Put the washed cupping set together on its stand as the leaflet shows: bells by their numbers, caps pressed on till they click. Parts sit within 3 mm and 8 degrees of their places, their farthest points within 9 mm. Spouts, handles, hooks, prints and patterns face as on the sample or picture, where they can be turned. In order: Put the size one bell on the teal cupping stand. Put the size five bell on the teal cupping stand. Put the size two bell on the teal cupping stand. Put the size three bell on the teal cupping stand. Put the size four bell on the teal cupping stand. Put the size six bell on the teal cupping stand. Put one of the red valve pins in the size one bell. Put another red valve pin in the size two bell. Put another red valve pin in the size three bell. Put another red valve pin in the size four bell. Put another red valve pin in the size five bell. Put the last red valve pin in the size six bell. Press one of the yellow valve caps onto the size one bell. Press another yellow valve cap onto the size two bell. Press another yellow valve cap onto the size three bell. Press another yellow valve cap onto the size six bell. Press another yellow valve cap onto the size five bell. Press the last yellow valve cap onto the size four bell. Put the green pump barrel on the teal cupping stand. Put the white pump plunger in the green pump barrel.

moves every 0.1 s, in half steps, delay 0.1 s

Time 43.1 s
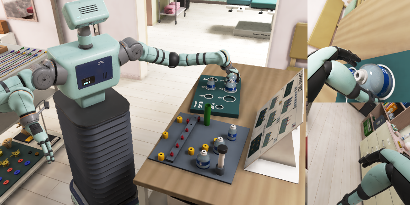C532 R400672449500600500559500419081t513490603i518589604m503590605e317647489 L609709637494599508409498459074t512504604i520418605m505418605e522678653

L486474468500502500500t500498500i500501500m500501500
L475476446498504500500t500493501i500503500m500503500e503504493
L467478427498508500500t500498500i500501500m500501500
L462478412498514500500t500501500
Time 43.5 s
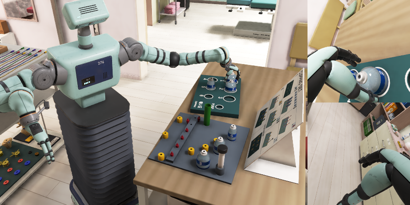C532 R400672449500600500559500419081t513490603i518589604m503590605e317647489 L606703630495600508408498461070t512501605i520419605m505419605e523678652

L461480404498518500500
L458480402498518500500
L458482400496518501500
L458484400496518501500
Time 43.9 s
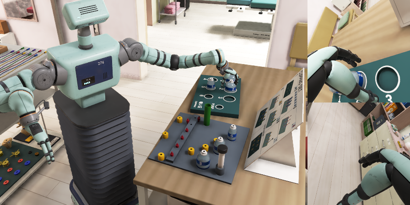C532 R400672449500600500559500419081t513490603i518589604m503590605e317647489 L598699610496600508404498472071t512502605i520419605m505419605e525680647

L458482400498520500500
L458482400498520500500
L460482400496520501500
L460482402496518501500
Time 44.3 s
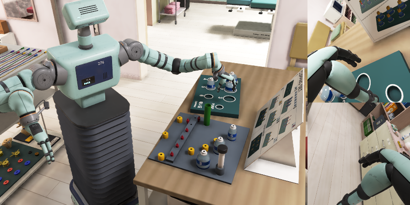C532 R400672449500600500559500419081t513490603i518589604m503590605e317647489 L589696588497600507401498486071t512502605i520419605m505419605e528682638

L458482402496518501500
L458482402496520501500
L458482402496520501500
L458484402496518501500
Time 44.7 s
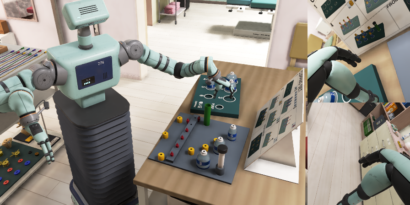C532 R400672449500600500559500419081t513490603i518589604m503590605e317647489 L580692566498600506400498500071t512502605i520419605m505419605e532683625

L459482404496518501500
L459482404498520500500
L459482404498520500500e496498419
L461482404496518499500
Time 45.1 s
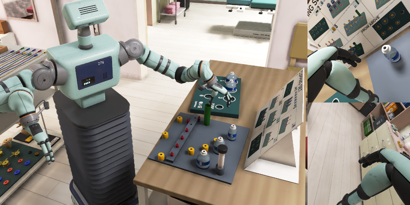C532 R400672449500600500559500419081t513490603i518589604m503590605e317647489 L571689544499600505401498514071t512502605i520419605m505419605e533682609

L458482402496518499500
L459482404496518501500
L459482404496518501500
L459484404496520501500
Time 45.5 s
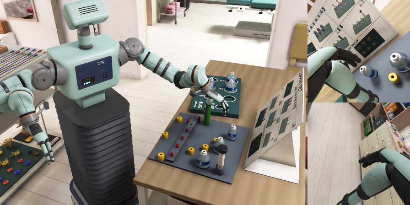C532 R400672449500600500559500419081t513490603i518589604m503590605e317647489 L562686522499600503404498528071t512502605i520419605m505419605e531680591

L461488406496520499500
L461496406496518499500
L462510410496518501500
L466528419496518501500
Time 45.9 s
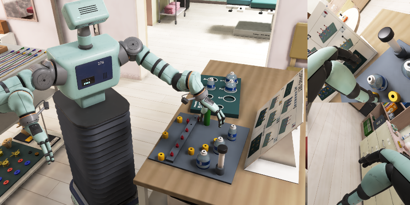C532 R399672449500600500559500419081t513490603i518589604m503590605e317647489 L553684500500600502409499541071t512502605i520419605m505419605e527674576

L474546440496514499500
L484558462496510499500
L494558481498506500500
L499544496
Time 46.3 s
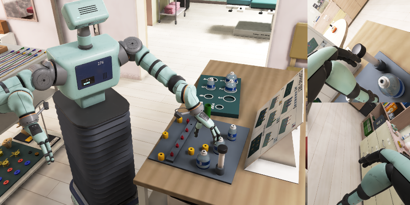C532 R399672449500600500559500419081t513490603i518589604m503590605e317647489 L547693486500600501414500551071t512502605i520419605m505419605e523674569

L500526502
hold
hold
hold
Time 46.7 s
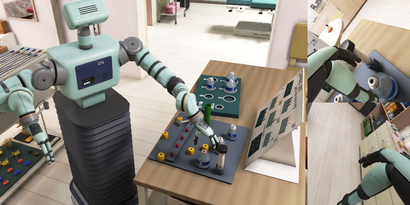C532 R399672449500600500559500419081t513490603i518589604m503590605e317647489 L547700485500600501414500552071t512502605i520419605m505419605e522676569

hold
L501498504
L501498506
L501496506
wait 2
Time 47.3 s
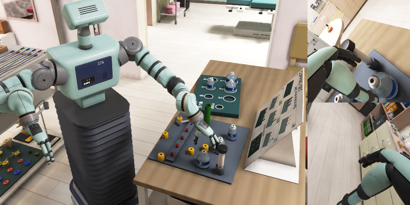C532 R399672449500600500559500419081t513490603i518589604m503590605e317647489 L547700485500600500414500552071t512502605i520419605m505419605e522676570

hold
L499514504
L499534504
L499546504
L499548504498498500500
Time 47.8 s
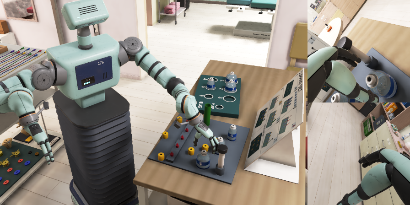C532 R399672449500600500559500419081t513490603i518589604m503590605e317647489 L547704485500600500414500551071t512502605i520419605m505419605e522678570

L501544504
L500536502e498504502
L498528502
L499520504
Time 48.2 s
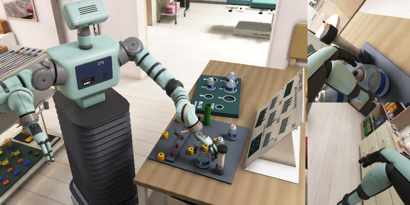C532 R399672449500600500559500419081t513490603i518589604m503590605e317647489 L547714485500600500414500551071t512502605i520419605m505419605e521681572

L499510504
L500500502
hold
Lt500498500i500502500m500503500
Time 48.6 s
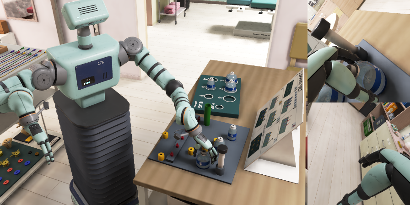C532 R399672449500600500559500419081t513490603i518589604m503590605e317647489 L547717485500600500414500551071t512502605i520419605m505419605e520681572

Lt500496500i500504500m500505500
Li500504500m500505500
Lt500497500i500504500m500505500
Lt500497500i500504500m500505500
